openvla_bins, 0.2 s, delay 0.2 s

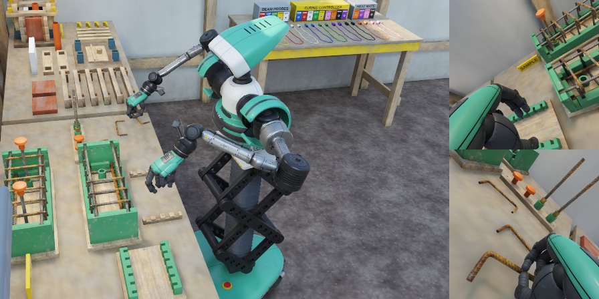R -443 -153 2439, -16 85 49, -80 18 -57, 0, tips 18 36 106, 19 54 108, 7 45 63, -10 41 58, -21 39 53. L -206 120 1625, -7 83 55, 88 -21 43, 41, tips 15 -19 125, 24 -74 125, 6 -74 126, -9 -40 65, -21 -39 60. Base. Camera 1284, 7 -83 -55

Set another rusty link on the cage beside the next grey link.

127 132 90 127 110 118 0 128 128 128 128 128 128 128 128 128 128 128 128 128 128 128 128 128 128 128 128 128 107 128 128 128 128 128 128 128 128 128 128 128 128 128 128 128 128 128 128
